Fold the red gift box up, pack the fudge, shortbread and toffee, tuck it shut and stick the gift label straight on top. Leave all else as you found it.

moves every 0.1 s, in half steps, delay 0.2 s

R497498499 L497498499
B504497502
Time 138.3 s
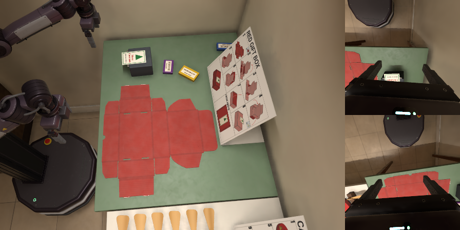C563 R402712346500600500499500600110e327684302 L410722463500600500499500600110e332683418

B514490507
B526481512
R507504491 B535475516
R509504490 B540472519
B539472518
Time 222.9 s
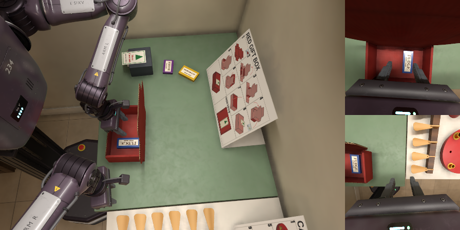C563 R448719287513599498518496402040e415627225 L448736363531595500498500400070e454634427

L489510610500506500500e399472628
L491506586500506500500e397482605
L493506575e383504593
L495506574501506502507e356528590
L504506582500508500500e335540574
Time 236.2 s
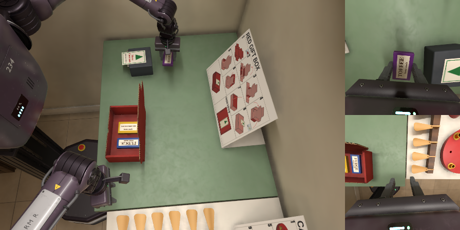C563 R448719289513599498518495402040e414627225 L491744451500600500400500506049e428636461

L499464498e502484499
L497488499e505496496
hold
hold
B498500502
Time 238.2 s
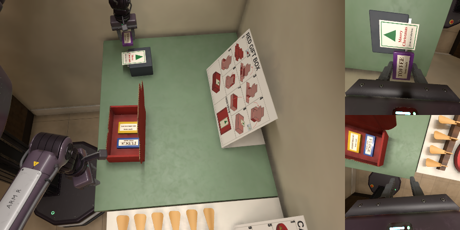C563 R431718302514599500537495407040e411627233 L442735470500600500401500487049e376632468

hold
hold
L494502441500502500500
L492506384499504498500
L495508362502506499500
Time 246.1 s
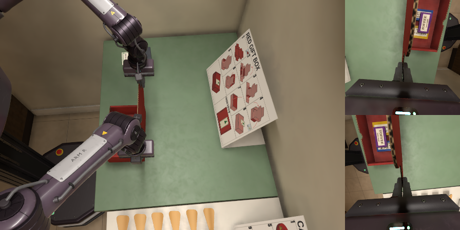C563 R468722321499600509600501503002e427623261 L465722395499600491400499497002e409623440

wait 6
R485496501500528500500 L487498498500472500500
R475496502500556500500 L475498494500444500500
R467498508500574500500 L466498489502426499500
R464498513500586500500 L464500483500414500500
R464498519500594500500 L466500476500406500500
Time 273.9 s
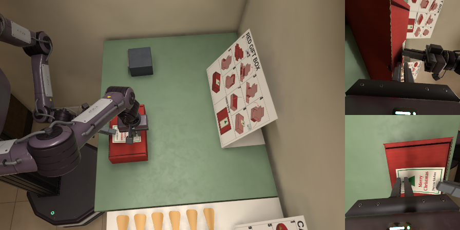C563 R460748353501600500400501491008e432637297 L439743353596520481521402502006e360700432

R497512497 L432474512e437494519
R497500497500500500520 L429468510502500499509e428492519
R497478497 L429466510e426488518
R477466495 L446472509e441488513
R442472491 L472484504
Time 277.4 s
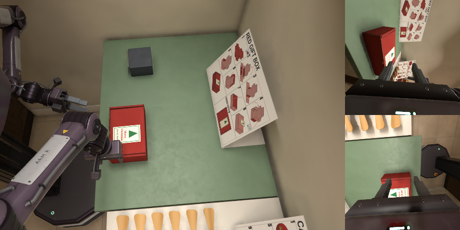C563 R443719316500600500400500491060e423614254 L413724372596520481521402502050e335685452

hold
R498500501
hold
hold
hold
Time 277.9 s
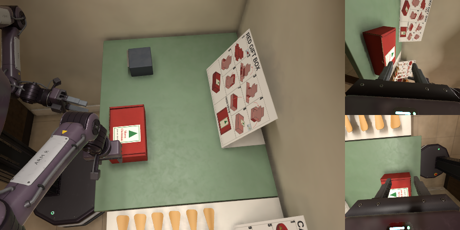C563 R443719316500600500400500491060e423614254 L413724372596520481521402502050e335685452

hold
hold
hold
hold
hold
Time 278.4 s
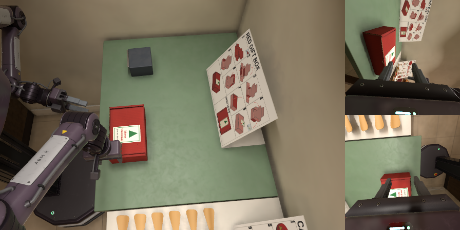C563 R443719316500600500400500491060e423614254 L413724371596520481521402502050e335685452

done
